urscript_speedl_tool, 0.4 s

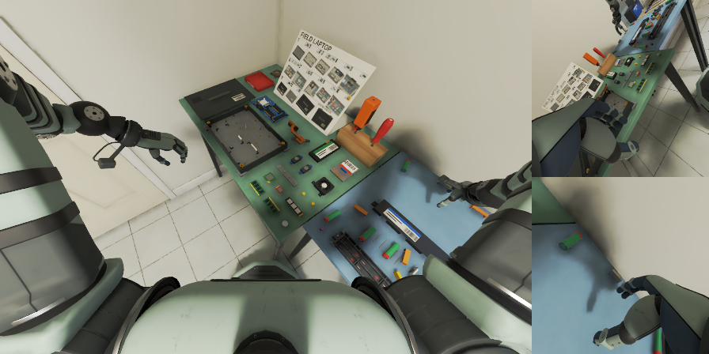R 606 543 253, -1 100 2, 81 0 59, 66, tips 12 0 105, 20 78 105, 6 78 105, -8 34 55. L -275 428 322, 0 100 0, -94 0 -35, 30, tips 12 -18 104, 18 -61 105, 3 -61 105, -10 -61 102. Base. Head 0 58. Camera 607, 0 85 53, 100 0 0

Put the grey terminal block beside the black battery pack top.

speedl(in_tool([0.031, 0.233, 0.010, 0.00, -0.05, -0.05]), a=5) # right
rq_move(46) # right
set_thumb([0.000, 0.000, 0.000]) # right
set_index([0.000, 0.000, 0.000]) # right
set_middle([0.000, 0.000, 0.000]) # right
set_ring([0.000, 0.000, 0.000]) # right
speedl(in_tool([0.001, 0.000, 0.000, 0.00, 0.00, 0.00]), a=5) # left
rq_move(158) # left
set_thumb([0.000, 0.000, 0.000]) # left
set_index([0.000, 0.000, 0.000]) # left
set_middle([0.000, 0.000, 0.000]) # left
set_ring([0.000, 0.000, 0.000]) # left
set_base([0.000, 0.000, 0.000])
set_head([0.00, 0.00])
